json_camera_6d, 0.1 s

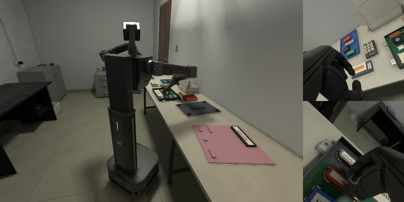R 160 -67 1442, -1 91 41, -98 8 -20, 10, tips 13 28 104, 20 50 105, 5 51 105, -9 34 55, -18 33 50. L -124 -441 1549, -2 91 41, -85 20 -48, 5, tips 15 -27 91, 15 -52 92, 5 -36 62, -8 -33 55, -17 -33 50. Base. Camera 572, 1 -91 -41
{"right": {"position": [0.160, -0.067, 1.442], "rotation": [0.215, 0.405, -0.889, -0.977, 0.076, -0.201], "gripper": 0.010, "thumb": [0.013, 0.028, 0.104], "index": [0.020, 0.050, 0.105], "middle": [0.005, 0.051, 0.105], "ring": [-0.009, 0.034, 0.055], "little": [-0.018, 0.033, 0.050]}, "left": {"position": [-0.124, -0.441, 1.549], "rotation": [0.520, 0.356, -0.776, -0.854, 0.200, -0.480], "gripper": 0.005, "thumb": [0.015, -0.027, 0.091], "index": [0.015, -0.052, 0.092], "middle": [0.005, -0.036, 0.062], "ring": [-0.008, -0.033, 0.055], "little": [-0.017, -0.033, 0.050]}, "base": [0.000, 0.000, 0.000]}

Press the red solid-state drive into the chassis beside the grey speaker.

{"right": {"position": [0.160, -0.063, 1.443], "rotation": [0.216, 0.404, -0.889, -0.976, 0.076, -0.202], "gripper": 0.006, "thumb": [0.013, 0.031, 0.104], "index": [0.020, 0.048, 0.105], "middle": [0.005, 0.049, 0.105], "ring": [-0.009, 0.034, 0.055], "little": [-0.018, 0.033, 0.050]}, "left": {"position": [-0.125, -0.441, 1.550], "rotation": [0.520, 0.356, -0.776, -0.854, 0.200, -0.481], "gripper": 0.005, "thumb": [0.015, -0.027, 0.091], "index": [0.015, -0.051, 0.092], "middle": [0.005, -0.036, 0.062], "ring": [-0.008, -0.033, 0.055], "little": [-0.017, -0.033, 0.050]}, "base": [0.000, 0.000, 0.000]}
